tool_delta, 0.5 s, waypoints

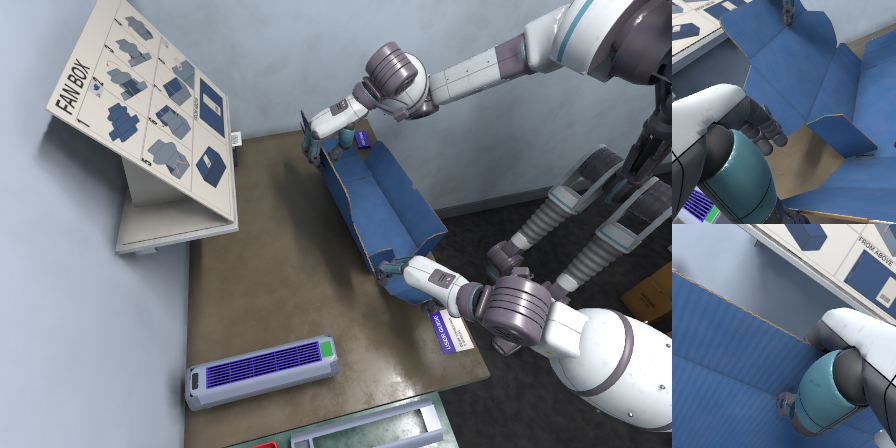R -38 578 638, -16 99 -4, -97 -16 -20, 0, tips 19 56 148, 32 71 153, 6 75 155. L 136 692 351, -25 95 18, 76 31 -58, 84, tips 21 -6 153, 30 -110 155, 6 -110 155. Base. Camera 846, -2 79 61, 100 3 0

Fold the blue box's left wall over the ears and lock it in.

R499478501501500501500t505522490i498482492m500485493 L549437456523484462501t500499500i500500500m500500500 B500500500
